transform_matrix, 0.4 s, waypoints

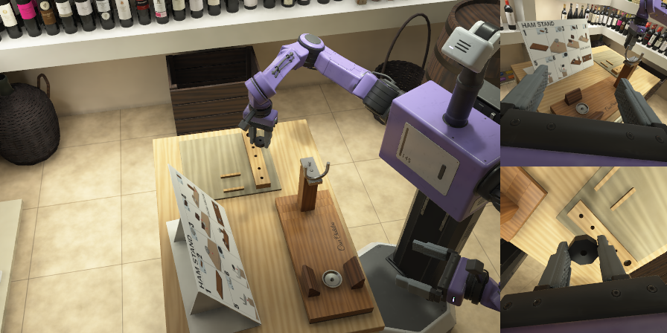R 452 -374 203, 0 0 -100, 54 -84 0, 38. L 488 250 342, 39 -90 -19, -92 -40 2, 94. Camera 1109 550 1311, -38 -56 -73, -82 57 -1
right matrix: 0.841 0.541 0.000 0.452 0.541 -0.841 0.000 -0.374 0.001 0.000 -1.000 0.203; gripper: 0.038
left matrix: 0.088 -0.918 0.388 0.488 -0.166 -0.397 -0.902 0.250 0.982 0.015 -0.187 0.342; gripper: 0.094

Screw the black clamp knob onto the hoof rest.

right matrix: 0.433 0.901 -0.004 0.413 0.901 -0.433 0.009 -0.245 0.007 -0.007 -1.000 0.268; gripper: 0.001
left matrix: 0.088 -0.917 0.390 0.488 -0.166 -0.400 -0.902 0.250 0.982 0.015 -0.187 0.342
